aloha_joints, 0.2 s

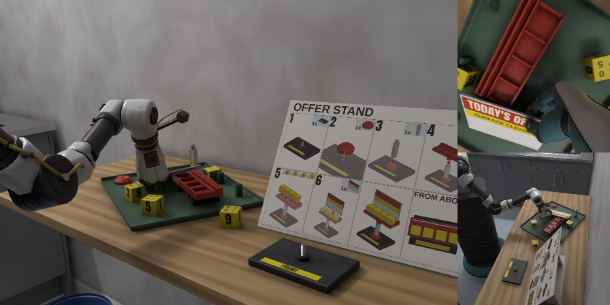R joints 31 19 81 21 -88 149, 604 -369 53, 79 31 -52, -42 -35 -84, 0, tips 15 39 124, 23 52 126, 7 53 125, -9 40 60, -21 40 54. Torso joints 389. Base. Camera -568 -800 424, 95 19 -25, 18 -98 -4
[0.534, 0.333, 1.408, 0.369, -1.544, 2.599, 0.00, 0.015, 0.039, 0.124, 0.023, 0.052, 0.126, 0.007, 0.053, 0.125, -0.009, 0.040, 0.060, -0.021, 0.040, 0.054, 0.389, 0.000, 0.000, 0.000]

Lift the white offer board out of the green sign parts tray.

[0.566, 0.331, 1.419, 0.364, -1.586, 2.604, 0.00, 0.017, 0.057, 0.117, 0.021, 0.042, 0.122, 0.006, 0.045, 0.121, -0.010, 0.041, 0.059, -0.021, 0.040, 0.053, 0.389, 0.000, 0.000, 0.000]
